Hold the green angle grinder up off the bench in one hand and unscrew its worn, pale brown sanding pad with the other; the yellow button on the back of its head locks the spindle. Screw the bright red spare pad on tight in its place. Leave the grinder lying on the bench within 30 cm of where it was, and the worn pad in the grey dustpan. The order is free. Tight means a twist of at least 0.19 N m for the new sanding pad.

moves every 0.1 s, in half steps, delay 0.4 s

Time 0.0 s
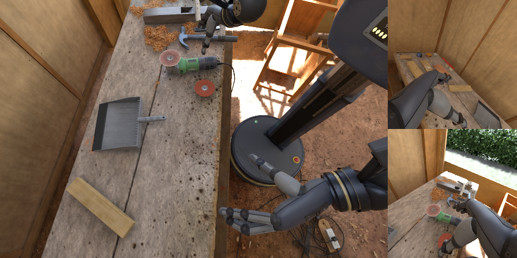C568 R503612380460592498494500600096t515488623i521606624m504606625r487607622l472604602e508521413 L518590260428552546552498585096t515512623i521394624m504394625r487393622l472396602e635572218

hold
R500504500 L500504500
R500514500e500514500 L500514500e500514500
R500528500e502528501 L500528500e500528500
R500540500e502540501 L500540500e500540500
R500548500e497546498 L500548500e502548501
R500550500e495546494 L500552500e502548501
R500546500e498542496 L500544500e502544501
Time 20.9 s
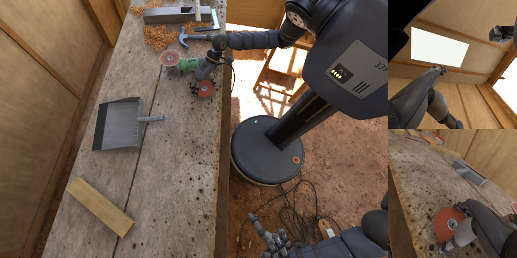C568 R508693385512597477413499451096t515491624i522606624m504602626r488599622l472598606e599655427 L538634243452479585490598518096t515536606i521371607m504370608r487369604l470376584e616633237

R500460497
R499436479501496498500i499489503r500497500
R498424450501490498500t501511501i500495501m500496500l500498501
R493442417500484500500t501506500i500497500r500497500
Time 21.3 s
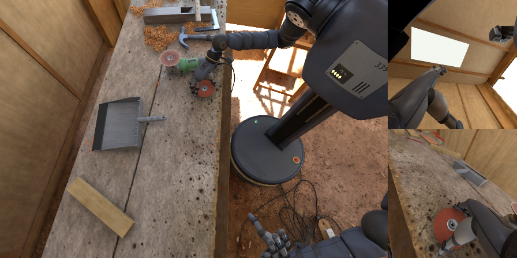C568 R508692385512597477413500451096t515490624i522604625m504601625r488598622l472597606e599655427 L538634243452479585490598518096t515536606i521371607m504370608r487369604l470376584e616633237

R493474404500480500500t500483497i500508498m499496500r500496500l500499501
R496494439t500481496i500509497m500495500r500495500l501497501
R499500482t500484497i500506498m500495500r500495500l501496502
Rt500496498i500500499m500495500r500495500l500495502
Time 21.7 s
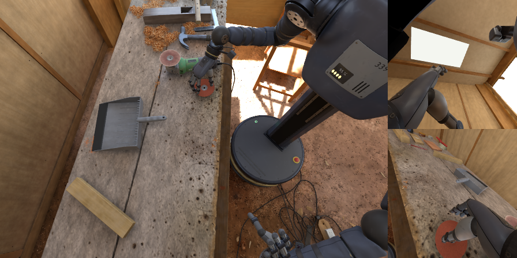C568 R507678375514597479416500445060t515515628i521590628m504591625r488594622l472596607e589656430 L538634244452479585490598518096t515536606i521371607m504370608r487369604l470376584e616633237

R502500501t500502500i500497500m500495500r500495500l500495501
Rt500503500m500495500r500495500l500494501
Rt500504500i500497500m500495500r500495500l500496500
Rm500495500r500495500l500496500
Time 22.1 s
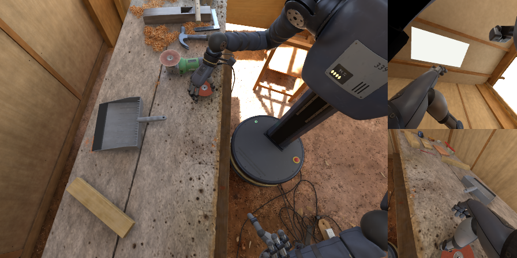C568 R507677367515597480420500441078t515498625i521596626m504586625r488588622l473591609e583657428 L538634243452479585490598518096t515536606i521371607m504370608r487369604l470376584e616633237

Rt500503500i500498500m500495500r500495500l500496500
Rt500503500i500498500m500495500r500495500l500496500
Rt500504500i500498500m500495500r500495500l500496500
Ri500498500m500495500r500495500l500497500
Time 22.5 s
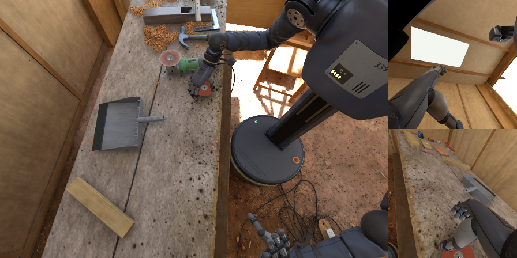C568 R507677367515597480419500441069t515502625i521593626m504579626r488582622l473584609e583657428 L538634243452479585490598518096t515536606i521371607m504370608r487369604l470376584e616633237

Rt500504500i500498500m500495500r500495500l500496500
Rt500504500i500498500m500495500r500495500l500496500
Rt500504500i500498500m500495500r500495500
Rt500504500i500498500m500495500r500495500l500496500
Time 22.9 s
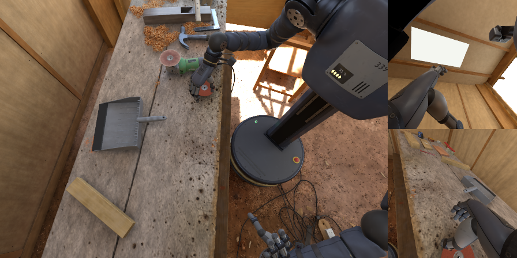C568 R507677367515597479419500441061t515506625i521591626m504573626r488576622l473579609e583657428 L538634243452479585490598518096t515536606i521371607m504370608r487369604l470376584e616633237

Rt500504500i500498500m500495500r500495500l500496500
Rt500505500i500498500m500495500r500495500l500496500
Rt500506500i500498500m500494500r500495500l500496500
Rt500506500i500497500m500494500r500495500l500495500
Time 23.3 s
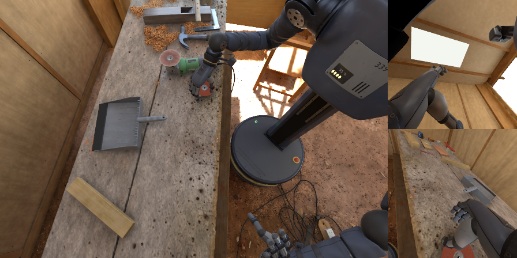C568 R507677367515597479419500441052t515510625i521588626m504567626r488570622l473575609e583657428 L538634243452479585490598518096t515536606i521371607m504370608r487369604l470376584e616633237

Rt500506500m500494500r500495500l500495500
Rt500506500i500497500m500494500r500495500l500495500
Rt500506500i500497500m500494500r500495500l500495500
Rt500506500i500497500m500494500r500495500l500494500
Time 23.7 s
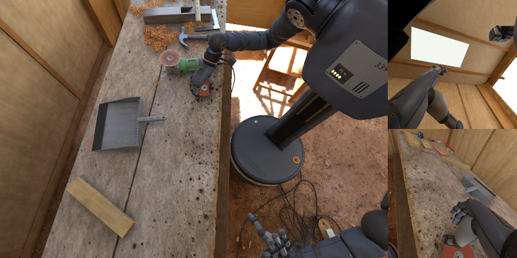C568 R507677367515597479419500441041t515517625i521586626m504560626r488564622l473570609e583657428 L538634243452479585490598518096t515536606i521371607m504370608r487369604l470376584e616633237

Rt500506500i500497500r500495500l500494500
Rt500506500i500496500r500495500l500494500
Rt500507500i500495500r500495500l500494500
Rt500506500i501494500l500494500
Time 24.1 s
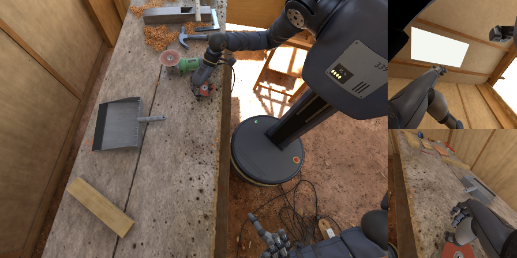C568 R507677367515597479419500441029t515524625i521582626m504553626r488558622l473563610e583657428 L538634243452479585490598518096t515536606i521371607m504370608r487369604l470376584e616633237

Rt499506500i501494500
Rt499506500i500493500
Rt500506500i500493500
Rt500507500i500493500
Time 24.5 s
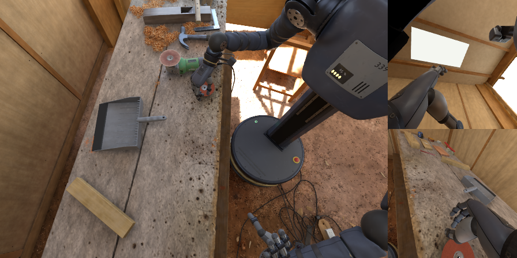C568 R507677367515597479419500441018t516531625i521577626m504551626r488552622l472556610e583657428 L538634243452479585490598518096t515536606i521371607m504370608r487369604l470376584e616633237

Rt500507499i500493499
Rt500496500i500492500m500508500r500506500l500508500
Rt500486500i500503500m500522502r500518500l500514500
Rt500478500i500512500m500523501r500521500l500524500
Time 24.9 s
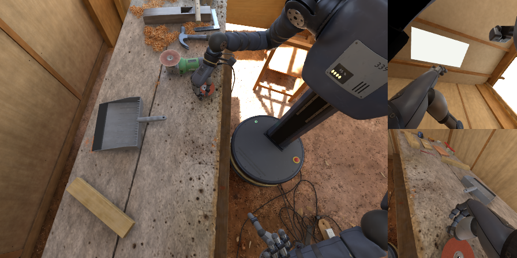C568 R507677367515597479419500441007t515538625i521569626m504551626r488551622l473553610e583657428 L538634243452479585490598518096t515536606i521371607m504370608r487369604l470376584e616633237

Rt500473500i500520500m500528500r500529500l500523501
Rt500471499i500526499m500526498r500523501l499527498
Rt500473500i500528500m500521500r500528500l499525494
Rt500473496i500526496m500526496r500528497l500524489
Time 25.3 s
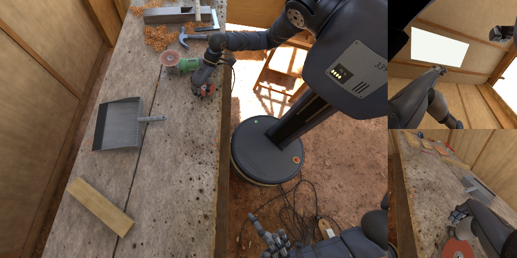C568 R507677367515597479419500441025t515529625i521568626m504569627r488566622l472567610e583657428 L538634243452479585490598518096t515536606i521371607m504370608r487369604l470376584e616633237

Rt500475493i500522492m500523494r500529491l501521487
Rt502476488i500524484m500526487r500529484l499523482
Rt500478486i500522484m500521485r500519487
R501500506502500501500t500493497i500499500m500500501r500497502l499501500
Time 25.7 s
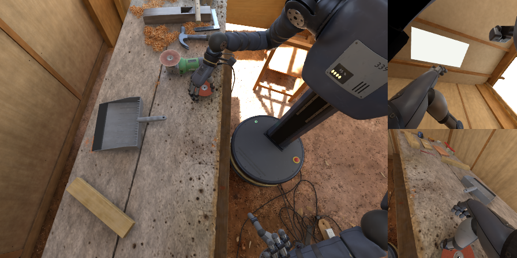C568 R507677367515597479419500441091t515494625i521603625m504598626r488600622l472599605e583657428 L538634243452479585490598518096t515536606i521371607m504370608r487369604l470376584e616633237

R501502518505498504500t500507504i500491507r500491507
R503506532508496506500
R504508548511496509500t499507503r500496503
R505510556513496510500t499504501
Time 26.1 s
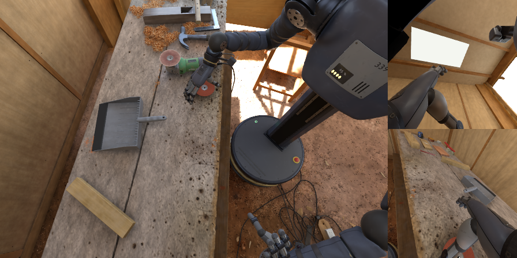C568 R507677367515597480419500441096t516468612i521625611m504624613r488625609l471620590e584657428 L538634243452479585490598518096t515536606i521371607m504370608r487369604l470376584e616633237

R503514558513496513500t499501500
R504526551513496510500t500501500
R503542535510496507500t501500500
R500550520505498504500t501500500
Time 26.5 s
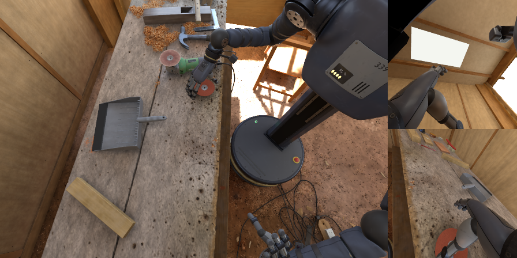C568 R507678375511598486421500439096t516478618i521614619m504615621r488616617l471612597e587655431 L538634243452479585490598518096t515536606i521371607m504370608r487369604l470376584e616633237

R500548507t499500500
R502540501t499500500
R500526500
R500514500
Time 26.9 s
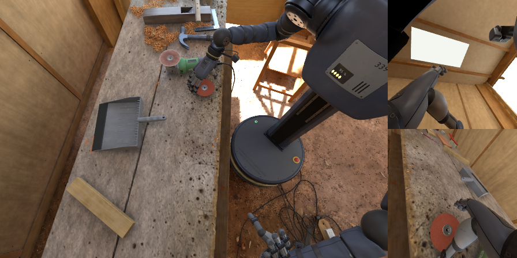C568 R508685385505600494423500436096t516480619i521614619m504614621r488615617l471612597e594651435 L538634244452479585490598518096t515536606i521371607m504370608r487369604l470376584e616633237

R500506500
hold
hold
Rt500504502i500496502m500496502r500496502l500497502
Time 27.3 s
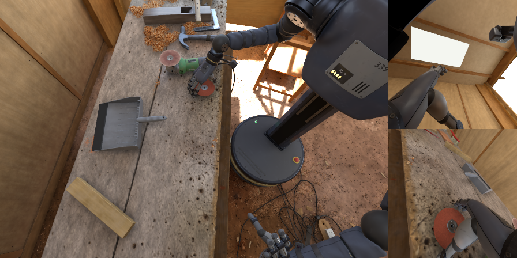C568 R508693386505600495423500437096t515480619i521614619m504614621r488615617l471612597e596651433 L538634243452479585490598518096t515536606i521371607m504370608r487369604l470376584e616633237

Rt500505503i500494503m500494503r500495503l500495503
Rt500505503i500494503r500495503l500495504
Rt500504503i500496503m500495503r500495503l500495504
Rt500504502i500496502m500495502r500495502l501495503
Rt500500499i500496502m500495501r500494501l501495503
Ri500496502m500495500r500495500
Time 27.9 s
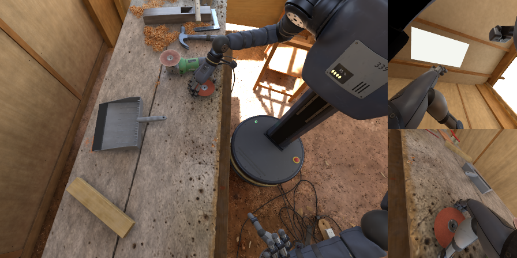C568 R508693385505600495423500437096t515483621i521610622m504610623r488611619l471608599e596651433 L538634243452479585490598518096t515536606i521371607m504370608r487369604l470376584e616633237

Rm500495500r500495500
Ri500501500m500495500r500495500
Rt500498499m500495500r500495500
Rm500495500r500495500
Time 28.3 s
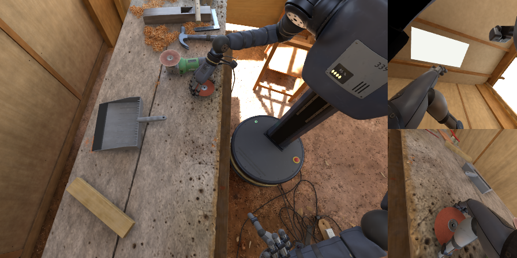C568 R508693386505600495423500437096t515486622i521606624m504604625r488605622l472603603e596651433 L538634243452479585490598518096t515536606i521371607m504370608r487369604l470376584e616633237

Rt500498499m500495500r500495500
Rm500495500r500495500
Rt500499500m500495500r500495500
Rt500501500i500499500m500499500r499501500l500503498
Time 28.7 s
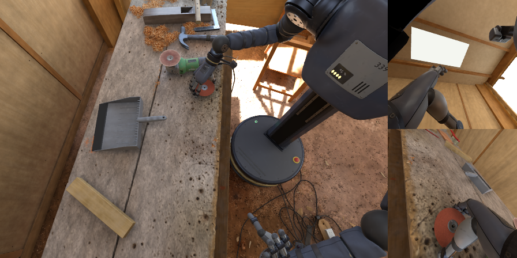C568 R508693385505600495423500437096t515484620i521606624m504598625r488598621l472602603e596651433 L538634243452479585490598518096t515536606i521371607m504370608r487369604l470376584e616633237

Rt500510503i500495502m500498500
Rt500519505i500491503m500496501
Rt500520505i499490503m500494500
Rt500517504i499490503m500490500l500501499
Rt500517504i499489503r500499500
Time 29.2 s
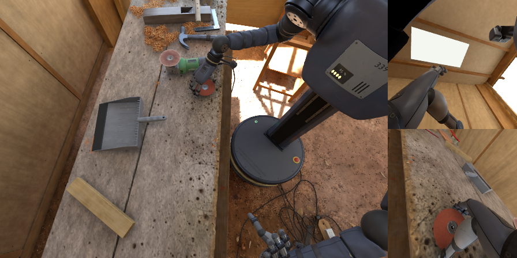C568 R508693385505600495423500437096t515482620i521605624m504594625r488594621l472603603e596651433 L538634243452479585490598518096t515536606i521371607m504370608r487369604l470376584e616633237

Rt500517503
hold
hold
R500498500
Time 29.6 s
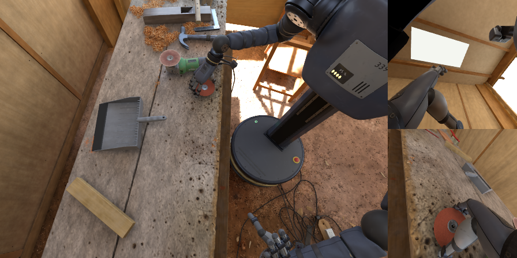C568 R508693386505600495423500437096t515487622i521602625m504595625r487595621l472605601e596651433 L538634243452479585490598518096t515536606i521371607m504370608r487369604l470376584e616633237

R498494499t497517503
R497490500
R500482500
R501472498
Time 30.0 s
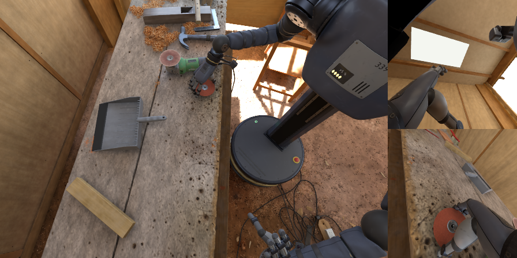C568 R508693386505600495423500437096t516487622i521602625m504594625r487594621l472606601e596651433 L538634243452479585490598518096t515536606i521371607m504370608r487369604l470376584e616633237

R500464493e492502501
R498458473e480510493
R496456449
R494472425
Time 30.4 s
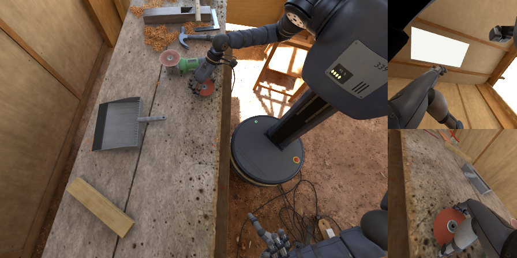C568 R508690385505600495423500437096t515487622i521602626m503595625r487594621l472606601e595651434 L538634243452479585490598518096t515536606i521371607m504370608r487369604l470376584e616633237

R494490412
R493498407
R492498406
R493500407
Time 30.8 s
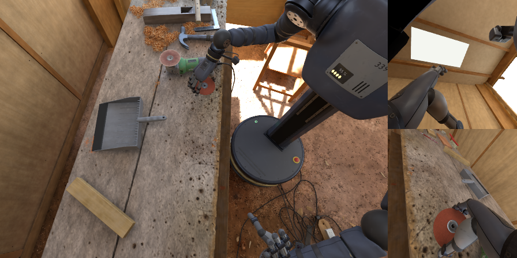C568 R507682380504600495423500437096t514487622i521602626m503595625r487594621l472606601e591653433 L538634244452479585490598518096t515536606i521371607m504370608r487369604l470376584e616633237

R494500405t498516503m502490500e462532431
R494504405e467530424
R495510411
R496528436
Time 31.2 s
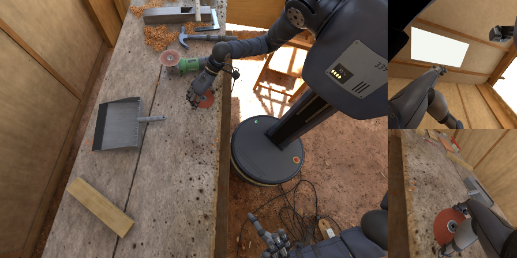C568 R505681357505600495423500437096t514487622i521602626m503595625r487594621l472606601e578662420 L538634244452479585490598518096t515536606i521371607m504370608r487369604l470376584e616633237

R498544463t500516503
R499544484
R500532497
R502516501
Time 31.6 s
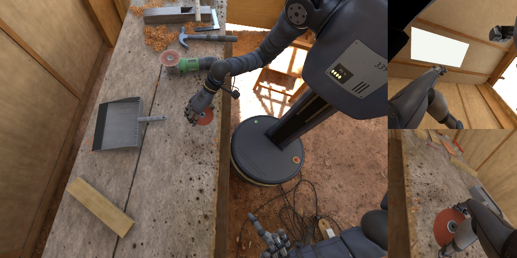C568 R504683338505600495423500437096t513486622i522601626m504595625r487594621l472606601e572667406 L538634243452479585490598518096t515536606i521371607m504370608r487369604l470376584e616633237

hold
Rt501515503i498490502
hold
R500500500
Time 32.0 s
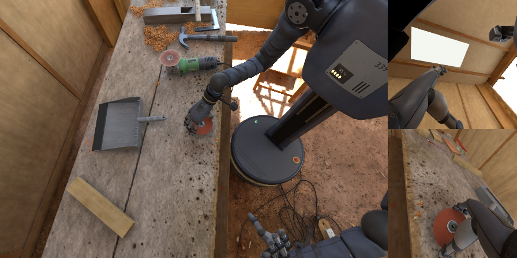C568 R503691335505600495423500437096t514487622i522601626m504595625r487594621l472606601e575667405 L538634243452479585490598518096t515536606i521371607m504370608r487369604l470376584e616633237

R500502500
R500504500
R500506500
R500506500
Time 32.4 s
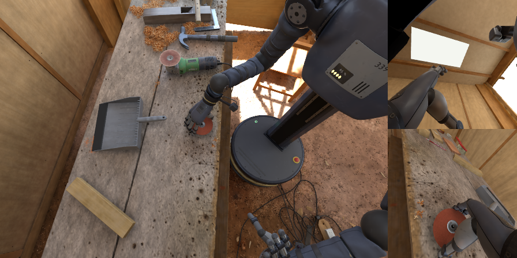C568 R503691335505600495423500437096t515486622i522601626m504594626r487594621l472606601e575667405 L538634243452479585490598518096t515536606i521371607m504370608r487369604l470376584e616633237

R500506500
R500508500
R500500500
hold
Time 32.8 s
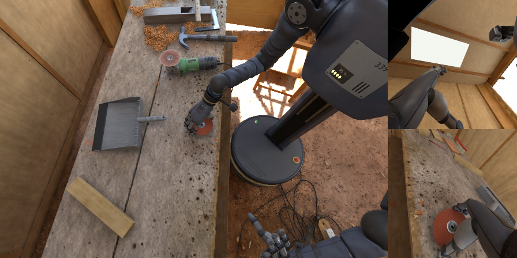C568 R503692335505600495423500437096t515486622i522601626m504594626r487594621l472606601e575667405 L538634243452479585490598518096t515536606i521371607m504370608r487369604l470376584e616633237

hold
hold
hold
hold
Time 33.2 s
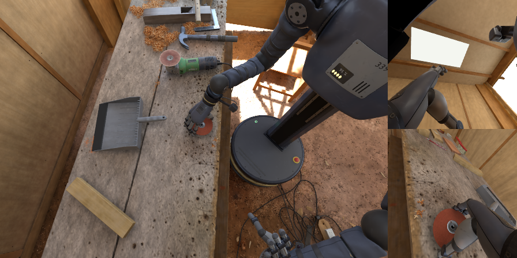C568 R503692335505600495423500437096t515486622i521601626m504594626r487594621l472606601e575667405 L538634243452479585490598518096t515536606i521371607m504370608r487369604l470376584e616633237

Rt499515503m501492500
Rt500507502i499496501m500496500
Rt500499500i500501500m500501500
Rt500499500i500502500m500502500r500502500l500502499
Rt500499500i500504499m500503500r500504500l500503498
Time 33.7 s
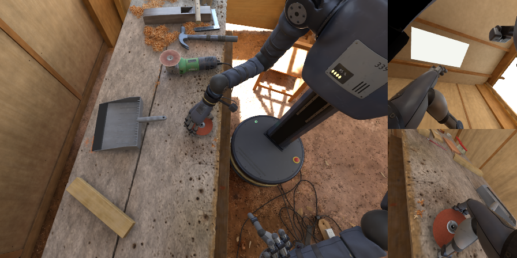C568 R503692335505600495423500437096t515485622i521601626m504594626r487594621l472606601e575667405 L538634243452479585490598518096t515536606i521371607m504370608r487369604l470376584e616633237

Rt500498499i500505498m500504500r500505500l500504497
Rt501496498i500511494m500514498r500513499l500508494
Rt500493495i500514492m500518495r500517495l499511491
Rt500497497i500509495l499507494
Rt500500499i500503499l500501499
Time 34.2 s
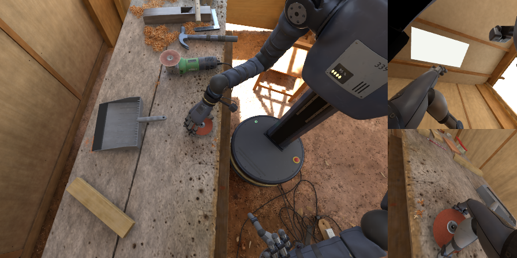C568 R503692335505600495423500437096t515482621i521603625m504597626r487598621l472608599e575667405 L538634243452479585490598518096t515536606i521371607m504370608r487369604l470376584e616633237

Rl500496503
Rt501502501l500495505
Rl500496504
hold
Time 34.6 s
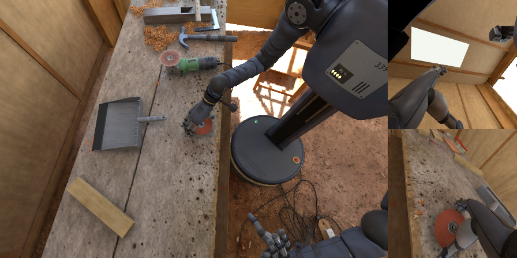C568 R503693335505600495423500437096t515477617i522615618m504614621r487614617l471618592e575667405 L538634243452479585490598518096t515536606i521371607m504370608r487369604l470376584e616633237

Rt499500500
hold
hold
R500472500t500499499i500501499m500501499r501502499l500501499
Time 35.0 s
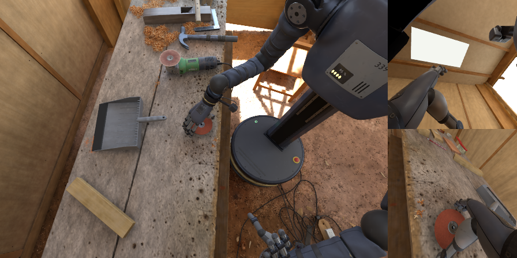C568 R503693335505600495423500437096t516479618i521614620m504615621r487615617l472612597e575667405 L538634243452479585490598518096t515536606i521371607m504370608r487369604l470376584e616633237

R501442506500502500500
R500418523499514502500
R500408543498530503500
R499430567494546505500e516494522
R499460587491558506500e541490539
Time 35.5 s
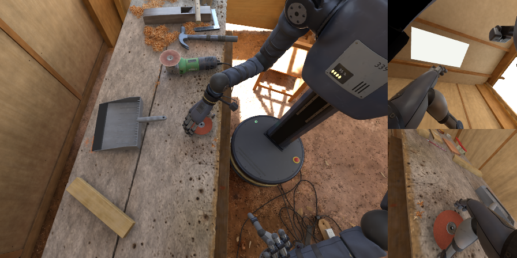C568 R503688335504600495423500437096t515479618i521614619m504615620r487616616l472612597e574667405 L538634243452479585490598518096t515536606i521371607m504370608r487369604l470376584e616633237

R500476596491564506500e550486546
R498478594492566504500e544484544
R495486572495550504500e525484537
R496494535498524503500e510492520
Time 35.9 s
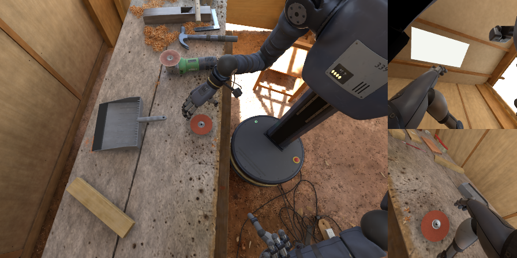C568 R503672348498599489407495465096t515479618i521615619m504616620r488617616l472611597e577666409 L538634243452479585490598518096t515536606i521371607m504370608r487369604l470376584e616633237

Re501498506
hold
hold
hold
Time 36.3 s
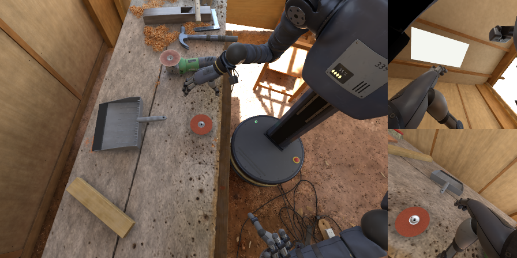C568 R502668363491599486400491499096t515479618i521615619m504616620r488617616l472611597e584663416 L538634244452479585490598518096t515536606i521371607m504370608r487369604l470376584e616633237

R496500505500504500500
R478496526499520502500
R451492561495546504500
R431488601490576507500e487516457
R430486638487600510500e484518445
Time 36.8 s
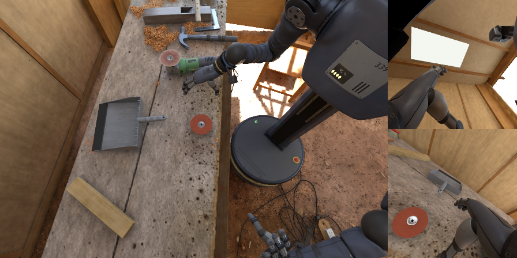C568 R502668363491599487400491500096t515479618i521615619m504616620r488617616l472611597e584664416 L538634243452479585490598518096t515536606i521371607m504370608r487369604l470376584e616633237

R449492662484614511500e483518434
R479502665481618511500e483516429
R507510646486608509500
R524514614490588507500
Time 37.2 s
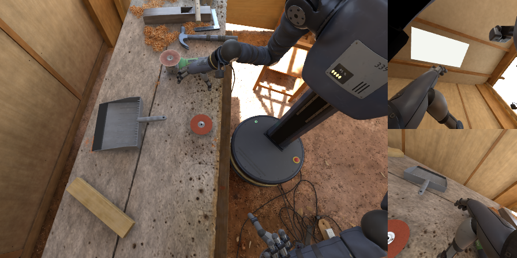C568 R491666380481597487410488541096t515479618i521615619m504616620r488617616l472611597e581667407 L538634243452479585490598518096t515536606i521371607m504370608r487369604l470376584e616633237

R525514572495560504500
R514508534499530502500
R504502511
hold
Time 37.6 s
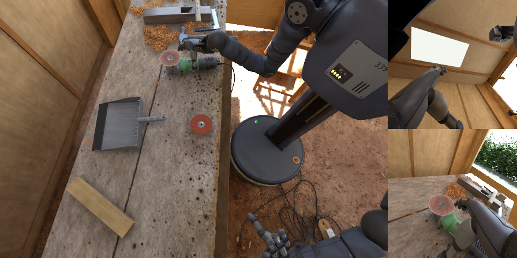C568 R487667413467594496469493595096t515479618i521615619m504616620r488617616l472611597e578669394 L538634243452479585490598518096t515536606i521371607m504370608r487369604l470376584e616633237

hold
R500502500i500499500m500499500l499500500
R500516500t500504503i500495503m500495503r500491505l500493505
R502534501498500499500r500490506
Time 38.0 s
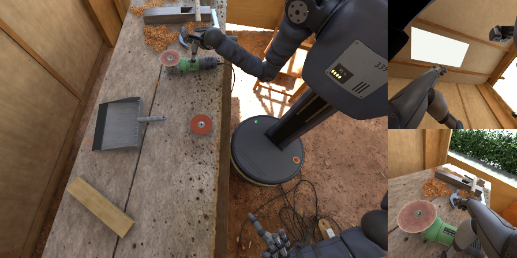C568 R490668420465594501489495599096t515479618i521615619m504616620r488617616l472611597e577670392 L538634243452479585490598518096t515536606i521371607m504370608r487369604l470376584e616633237

R502556501m500495503r499496503e534498506
R500568503500498500500t500506503i500495503m500495503r499497502e540494530
R500568503t500506503i500495503m500495503r500498501e537492544
R500558503t500506502i500497501m500499500e527492541
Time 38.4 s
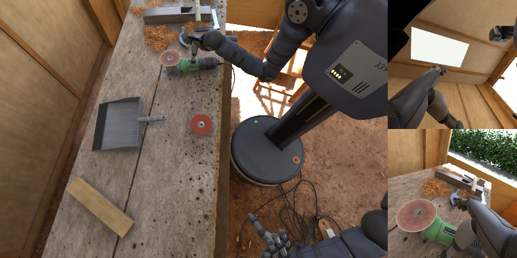C568 R490672420466594501489495599096t515481620i521612621m504612622r488610619l472606601e579670391 L538634243452479585490598518096t515536606i521371607m504370608r487369604l470376584e616633237

R502542501t500502501i500498501m500499501e516494532
R501526498e509494522
R501512498m500499501e504496511
R500504500
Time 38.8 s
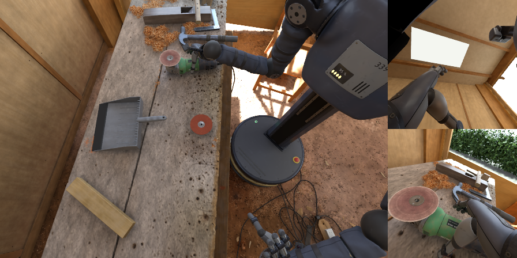C568 R490686420466594501488495599096t515487623i521607624m504607625r488607621l472604602e587668399 L538634244452479585490598518096t515536606i521371607m504370608r487369604l470376584e616633237

hold
hold
hold
R499500502e498498509
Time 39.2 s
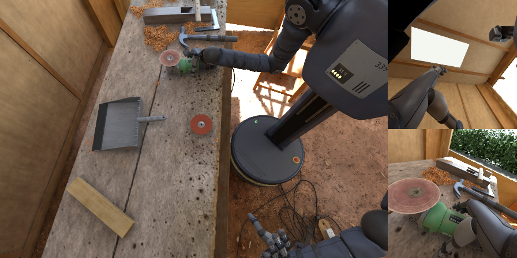C568 R490690420466594501488495599096t515487623i521606624m504607626r488607622l472604602e588667401 L538634243452479585490598518096t515536606i521371607m504370608r487369604l470376584e616633237

R499504502e498496519
R499506502e499496522
R500506500e500496520
R500506500e500494520
R500508500e500494520
